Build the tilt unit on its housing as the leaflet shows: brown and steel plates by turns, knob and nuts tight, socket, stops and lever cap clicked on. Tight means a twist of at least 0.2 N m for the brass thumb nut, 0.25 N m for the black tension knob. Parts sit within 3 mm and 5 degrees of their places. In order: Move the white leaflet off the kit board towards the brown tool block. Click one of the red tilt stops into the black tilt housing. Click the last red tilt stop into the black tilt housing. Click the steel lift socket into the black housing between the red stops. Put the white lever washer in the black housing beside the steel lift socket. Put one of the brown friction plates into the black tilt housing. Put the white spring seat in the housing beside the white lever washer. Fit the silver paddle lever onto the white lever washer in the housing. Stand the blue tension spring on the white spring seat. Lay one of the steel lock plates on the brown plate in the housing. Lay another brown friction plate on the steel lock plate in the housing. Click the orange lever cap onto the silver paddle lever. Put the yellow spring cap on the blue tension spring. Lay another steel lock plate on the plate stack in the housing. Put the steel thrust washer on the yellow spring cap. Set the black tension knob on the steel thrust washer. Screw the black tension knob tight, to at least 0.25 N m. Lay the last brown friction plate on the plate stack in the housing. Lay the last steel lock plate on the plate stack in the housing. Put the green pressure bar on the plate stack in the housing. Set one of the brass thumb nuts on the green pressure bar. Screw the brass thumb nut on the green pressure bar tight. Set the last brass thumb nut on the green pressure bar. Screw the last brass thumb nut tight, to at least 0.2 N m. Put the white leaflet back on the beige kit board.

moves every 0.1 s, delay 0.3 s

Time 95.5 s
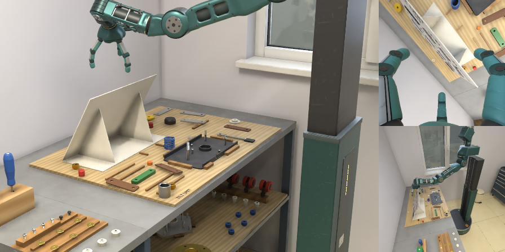C519 R431612772498595530478529407124t500429653i561535653m439535653e490574720

R515493502520497504500t500506500i491495500m509495500
R516495502521497503500t500507500i490494500m510494500
R514497502520497503500t500508500i490494500m510494500
R509500501513498502500t500508500i490494500m510494500
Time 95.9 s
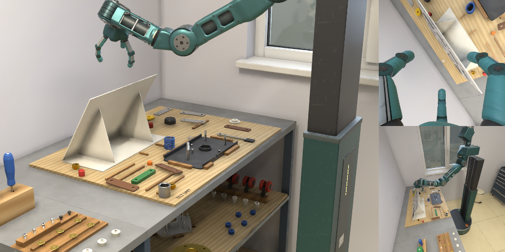C519 R436608773491584553480551416102t500437653i550529653m450529653e498589714

Rt500508500i490494500m510494500
Rt500508500i490494500m511494500
Rt500509500i490494500m510494500
Rt500512500i495497500m505497500
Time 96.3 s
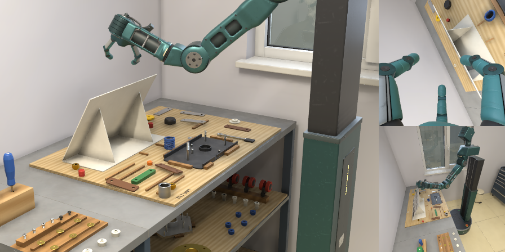C519 R439607774487575565481562424076t500447653i537522653m463522653e504597711

Rt500512500i496498500m504498500
hold
Rt500508498i488493496m512493496
R500504500t500504500i499500500m501500500e499504500
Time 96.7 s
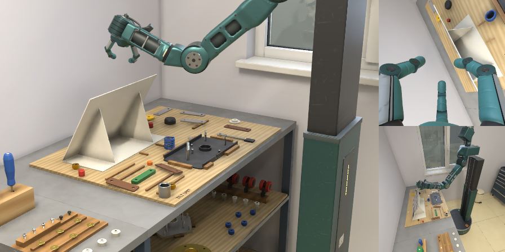C519 R439607774487575565481562424057t500459653i530518653m470517653e504597711

R500511500t500503500e499511500
R500520500e500518500
R500525500i502501500e501521500
R500525500e501521500
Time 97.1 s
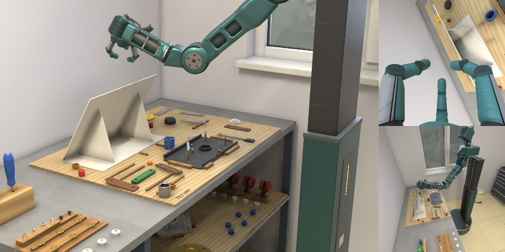C519 R439610774487575565481562424047t500466652i527515652m474515652e504599711

R500522500e500520500
R500520500e499520500
R500520500e499520500
R500518500e499520500
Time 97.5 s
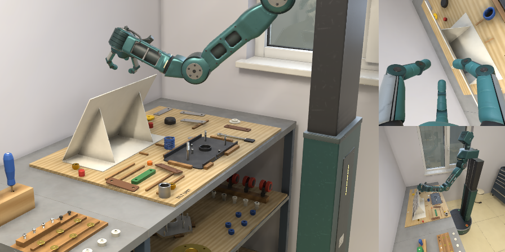C519 R439621774487575565481562424049t500467652i528516652m472516653e504608711

R500519500e499520500
R500520500e499520500
R500516500e498519500
R500508500e498513500
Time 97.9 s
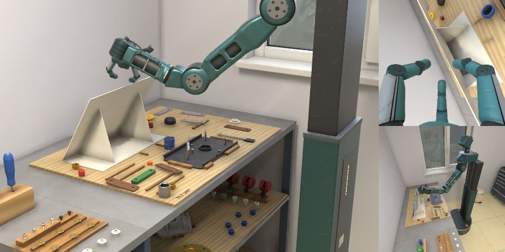C519 R439628774487575565481562424049t500467652i528516652m472516653e504617711

hold
hold
hold
hold
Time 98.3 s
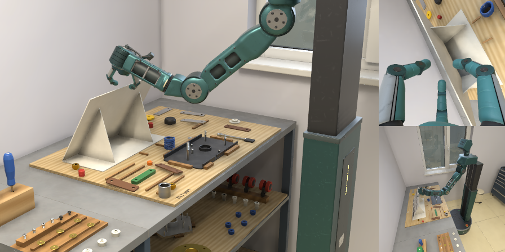C519 R439632774487575565481562424049t500467652i529516652m472516653e504622711

R499508507
R497515514500500499500
R496516515
R497513513
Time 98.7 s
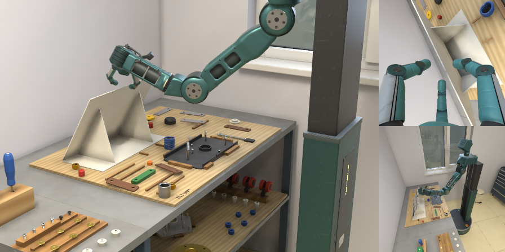C519 R439634775488575565481562424049t500467652i529516652m472516653e504622711

R498512511
R498511510
R499511509
R499510509
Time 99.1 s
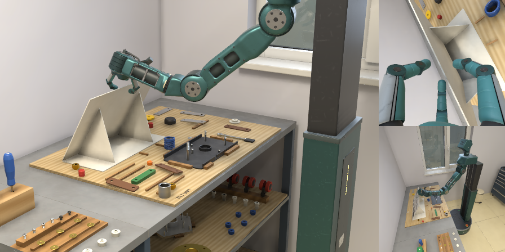C519 R438640780488575565481563424049t500467652i529516652m472516653e504621714

R499507506
hold
hold
hold
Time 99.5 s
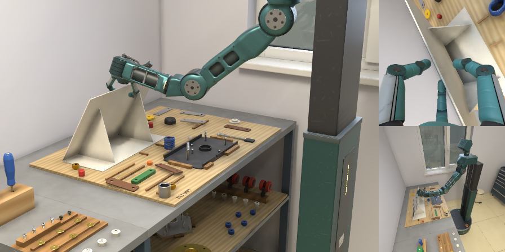C519 R437644784488575565481563424049t500467652i529516652m472516653e504621716

hold
Rt500503500i498499500m503498500
Rt500505500i496498500m505497500
Rt500505500m505497500
Rt500505500i496498500m505497500
Rt500505500i496498500m505497500
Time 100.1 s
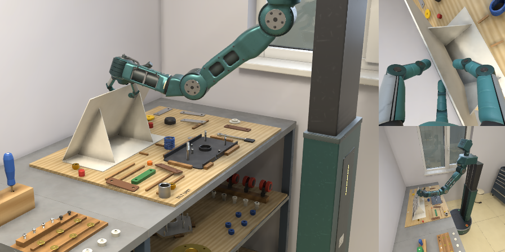C519 R437644784488575565481563424046t500469652i528516652m473516653e504621716

Rt500505500i496498500m505497500
Rt500505500i496498500m505497499
Rt500505500i496498500m505497499
Rt500505500i496498500m505497500
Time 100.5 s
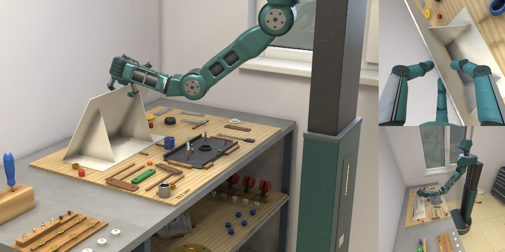C519 R437644784488575565481563424032t500476652i522513652m480512653e504621716

Rt500505500i496498500
Rt500505500i496498500m504498500
Rt500505500i496498500m505497500
Rt500500499i496498500m505497500
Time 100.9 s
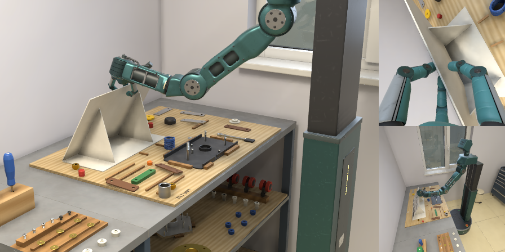C519 R437644784488575565481563424020t500482652i518510652m485509653e504621716

Rt500499500i496497500m506497499
Ri496497500m506496499
Ri495497500m506496499
Ri495497500m506496499
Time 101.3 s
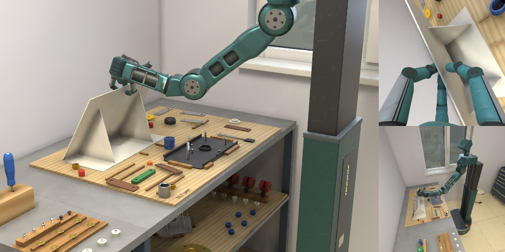C519 R437643784488575565481563424012t500484652i513508653m489506654e504621716

Ri497499500
Rt500511495i487492492m516491490
Rt500522488i474485479m528484477
Rt500526482i466480468m535480465
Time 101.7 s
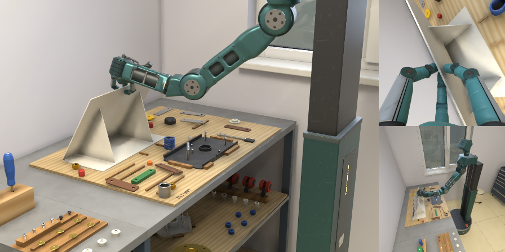C519 R437643784488575565481563424008t500484653i510506654m492505654e504621715

Rt500520486m533481468
Ri467481470
hold
hold
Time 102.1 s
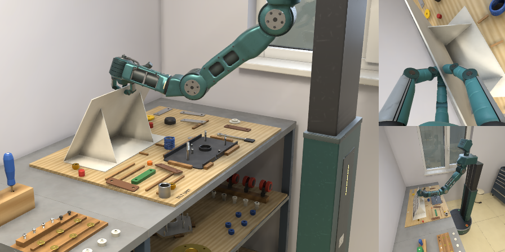C519 R437644784488575565481562424000t500494648i509505652m495503652e504621716

hold
hold
R500498500
R500497500
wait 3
R500491499
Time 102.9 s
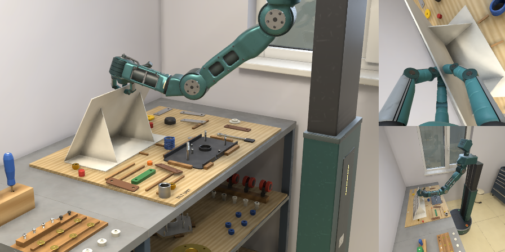C519 R437643784488575565481562424000t500494648i509505652m495503652e503620716

R500482499
R499476498
R497475494501497500500
R490476486501492500500
R484480478500487501500
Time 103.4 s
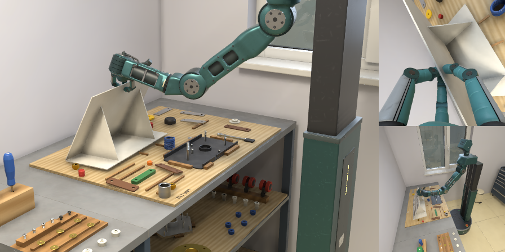C519 R437639784488575565481562424000t500493648i509505652m495503652e502619716

R480486472500484501500
R478491470500482500500
R476493469501481500500
R476494469501481501500
